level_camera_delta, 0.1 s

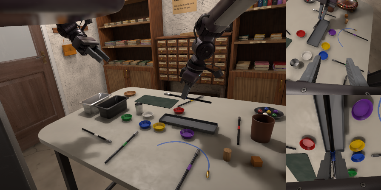R 149 280 685, -27 93 23, -55 5 -84, 8. L -179 103 738, 70 64 -32, -31 -13 -94, 48. Base. Camera 422, -3 36 93, 100 9 0

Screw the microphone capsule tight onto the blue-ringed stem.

R498511501494499499492 L501500500500500500500 B500500500
